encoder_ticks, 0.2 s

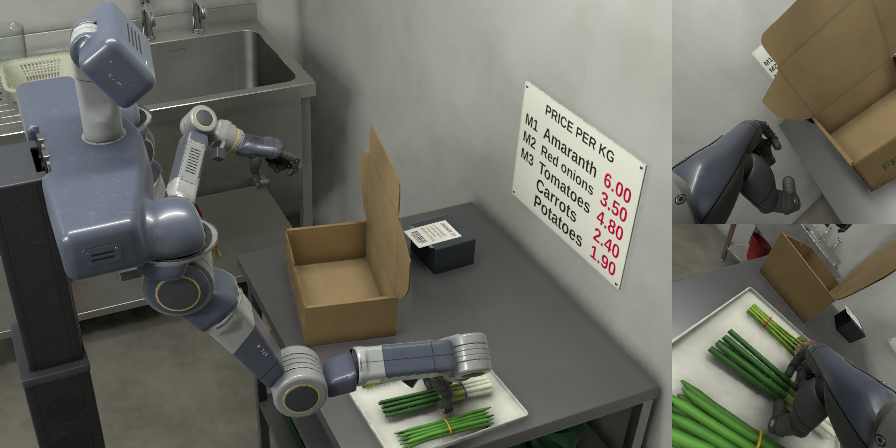R joints 14 39 -3 48 39 -89 -103, 554 -203 11, 9 0 -100, 4 100 0, 21, tips 17 20 107, 17 67 108, 6 44 71, -10 40 64, -21 39 58. L joints 37 23 17 99 45 -93 -55, 465 414 190, 33 -9 -94, -91 24 -34, 26, tips 17 -18 106, 16 -75 107, 6 -44 74, -10 -40 66, -21 -39 60. Torso joints 659. Base. Camera -117 -1287 1247, 33 77 -55, 92 -39 0
2210,2494,2017,2597,2492,1030,882,21,17,20,107,17,67,108,6,44,71,-10,40,64,-21,39,58,2471,2307,2243,3179,2564,987,1424,26,17,-18,106,16,-75,107,6,-44,74,-10,-40,66,-21,-39,60,659,0,0,2048

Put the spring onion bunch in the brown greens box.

2211,2493,2019,2663,2493,976,929,7,17,24,105,18,60,105,6,44,68,-10,40,61,-20,40,55,2472,2307,2244,3180,2565,986,1423,26,17,-18,106,16,-75,108,6,-44,74,-10,-40,67,-21,-39,60,659,0,0,2048
